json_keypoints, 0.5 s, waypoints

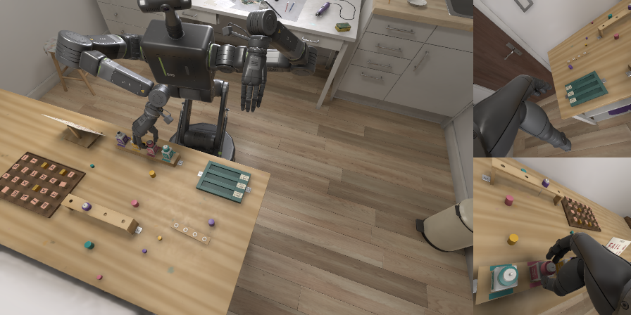R 446 -34 95, 0 0 -100, 70 -71 0, 32, tips 15 23 125, 24 70 126, 6 70 126, -10 40 59, -22 40 54. L 349 352 335, 0 0 -100, -100 0 0, 96, tips 15 12 123, 21 -106 124, 4 -106 125, -13 -107 122, -28 -104 102. Base. Camera 973 409 901, -54 -7 -84, -17 98 2
{"right": {"points": [445.6, -33.9, 215.4, 427.5, -15.6, 95.3, 464.2, -52.9, 95.5], "thumb": [14.8, 22.5, 124.6], "index": [24.2, 69.6, 125.6], "middle": [5.9, 70.1, 125.6], "ring": [-9.8, 40.3, 58.9], "little": [-21.7, 40.2, 53.5]}, "left": {"points": [348.6, 352.0, 455.5, 290.8, 351.7, 335.4, 406.8, 351.7, 335.6], "thumb": [15.1, 12.0, 123.1], "index": [21.1, -105.7, 124.2], "middle": [4.0, -106.2, 125.3], "ring": [-12.5, -106.9, 121.5], "little": [-28.1, -104.4, 102.2]}, "base": [0.0, 0.0, 0.000]}

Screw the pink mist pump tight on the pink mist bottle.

{"right": {"points": [445.4, -34.3, 215.7, 419.6, -30.6, 95.7, 471.4, -38.8, 95.8], "thumb": [14.9, 22.8, 124.6], "index": [24.1, 70.1, 125.6], "middle": [5.8, 70.8, 125.6], "ring": [-9.8, 40.1, 63.9], "little": [-20.7, 39.2, 58.7]}, "left": {"points": [348.9, 351.5, 455.6, 291.0, 351.2, 335.6, 407.0, 351.2, 335.7]}, "base": [0.0, 0.3, 0.000]}
